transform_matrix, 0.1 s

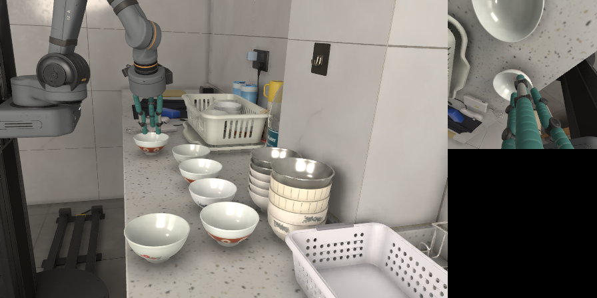R 383 -82 107, 9 37 -93, -18 -91 -38, 32. Camera 301 -1156 394, 27 91 -31, 96 -27 5
matrix: 0.980 -0.179 0.086 0.383 -0.198 -0.908 0.370 -0.082 0.012 -0.380 -0.925 0.107; gripper: 0.032

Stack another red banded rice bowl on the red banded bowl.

matrix: 0.989 -0.136 0.064 0.377 -0.150 -0.918 0.367 -0.088 0.009 -0.373 -0.928 0.096
